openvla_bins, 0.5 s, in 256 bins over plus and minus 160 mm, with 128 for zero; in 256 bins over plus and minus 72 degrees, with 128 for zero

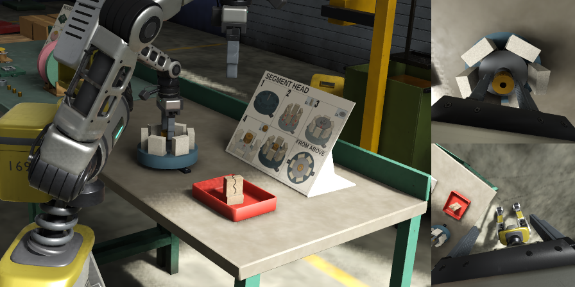R 34 -158 1371, -4 94 34, -5 34 -94, 110. L -151 -34 2154, -4 94 34, -33 -33 88, 53. Base. Camera 798, 4 -94 -34

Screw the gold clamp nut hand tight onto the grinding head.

128 128 128 128 128 128 255 128 128 128 124 219 161 69 128 128 128
